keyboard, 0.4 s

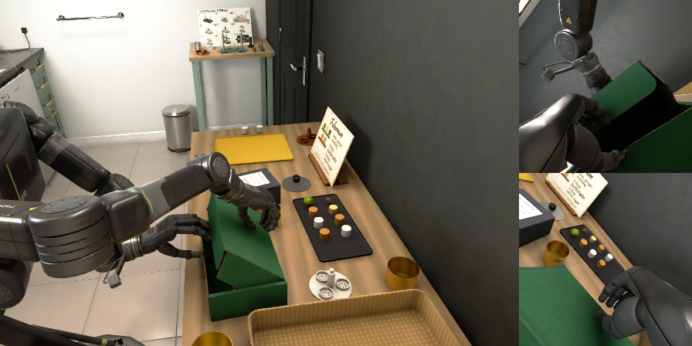R -24 593 747, 4 100 1, 88 -4 47, 12, tips 14 37 123, 21 64 125, 4 65 125, -13 65 122, -27 67 110. L -158 622 710, 85 50 17, -49 86 -9, 43, tips 15 -17 124, 21 -75 125, 4 -76 125, -12 -77 122, -28 -79 110. Base. Camera 731, -1 51 86, 100 3 0

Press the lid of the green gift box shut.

R> a9 f14 s2 i1 l3 z14 thumb 2 -6 1 L> a6 f24 s1 k1 j4 index 0 -1 0
